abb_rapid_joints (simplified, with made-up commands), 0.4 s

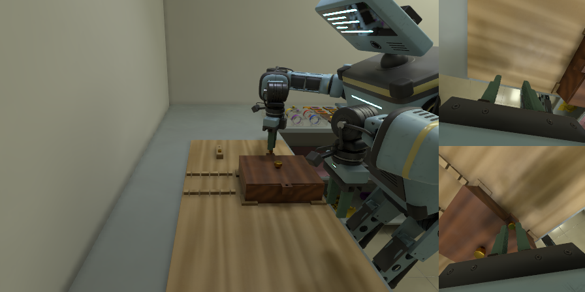R joints 115 36 -91 118 91 -89 -66, 413 -120 120, 0 1 -100, -52 -85 0, 17. L joints 113 71 -83 134 94 -95 62, 356 299 141, 0 0 -100, -1 -100 0, 45. Torso joints 437. Base. Camera 663 809 511, -5 -92 -39, -100 5 2
T_ROB_R: MoveAbsJ [114.8,35.6,-90.5,117.8,91.5,-89.4,-66.5], v10, fine, tool0;
T_ROB_R: g_MoveTo 17.2;
T_ROB_L: MoveAbsJ [112.6,71.3,-83.3,133.9,94.0,-94.5,62.1], v10, fine, tool0;
T_ROB_L: g_MoveTo 45.1;
Set_torso [436.6];
Set_base [0.0,0.0,0.0];

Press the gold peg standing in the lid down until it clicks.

T_ROB_R: MoveAbsJ [115.0,35.6,-90.3,117.8,91.8,-89.7,-66.3], v10, fine, tool0;
T_ROB_R: g_MoveTo 0.0;
